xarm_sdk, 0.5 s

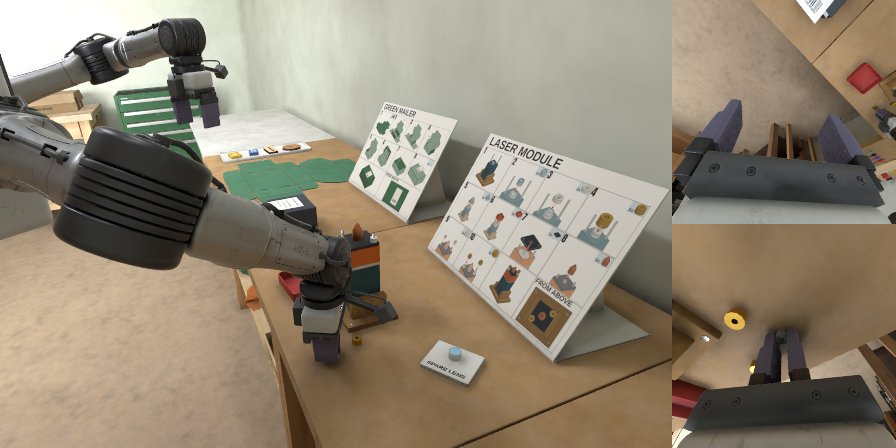R 292 -566 13, 0 0 -100, -87 -50 0, 12. L 441 -80 330, 0 0 -100, 0 -100 0, 94. Base. Camera -128 -963 495, 69 60 -40, 63 -77 -6
right.set_servo_cartesian([292.0, -565.8, 13.3, -180.0, 0.3, -59.9])
right.set_gripper_position(107)
left.set_servo_cartesian([441.4, -80.5, 330.5, -180.0, 0.0, 0.0])
left.set_gripper_position(850)
base.move(0.0, 0.0, 0.0)

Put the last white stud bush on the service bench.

right.set_servo_cartesian([291.5, -565.8, 23.9, -180.0, 0.2, -60.0])
right.set_gripper_position(215)
left.set_servo_cartesian([441.3, -80.4, 330.4, -180.0, 0.0, 0.0])
base.move(0.1, 0.0, 0.0)
